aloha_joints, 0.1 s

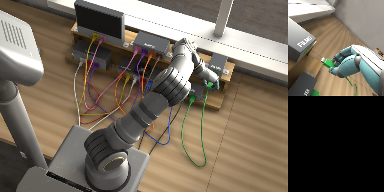R joints 39 49 41 89 -79 71 130, 533 -191 925, 10 -6 -99, -8 -100 5, 9, tips 12 30 104, 20 53 105, 5 50 104. Torso joints 581. Base. Camera -395 -268 2160, 53 19 -83, 39 -92 4
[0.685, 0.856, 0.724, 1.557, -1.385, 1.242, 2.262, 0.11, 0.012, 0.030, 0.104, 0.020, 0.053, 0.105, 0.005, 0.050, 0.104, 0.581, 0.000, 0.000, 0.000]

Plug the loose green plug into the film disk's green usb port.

[0.634, 0.939, 0.724, 1.424, -1.410, 1.278, 2.229, 0.00, 0.015, 0.050, 0.096, 0.018, 0.041, 0.101, 0.005, 0.042, 0.100, 0.581, 0.000, 0.000, 0.000]
